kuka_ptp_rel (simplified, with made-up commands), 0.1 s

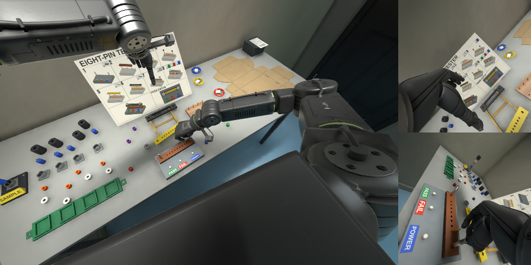R joints 60 53 -92 116 62 -33 -3, 415 -87 873, 3 7 -100, 36 93 8, 0, tips 2 37 88, 16 41 90, 6 36 60, -8 34 54, -18 33 48. L joints 112 10 -106 89 74 -71 84, 568 -48 1120, 0 0 -100, -100 0 0, 81, tips 13 10 103, 18 -89 104, 3 -90 105, -11 -90 102, -24 -88 86. Torso joints 780. Base. Camera 121 -31 1433, 46 -20 -86, -40 -92 0

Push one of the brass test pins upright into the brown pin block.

R: PTP_REL {A1 0.01, A2 -0.02, A3 0.00, A4 -0.09, A5 0.13, A6 0.03, A7 -0.12}
L: PTP_REL {A1 -0.04, A2 -0.05, A3 -0.01, A4 -0.13, A5 0.02, A6 0.03, A7 -0.08}
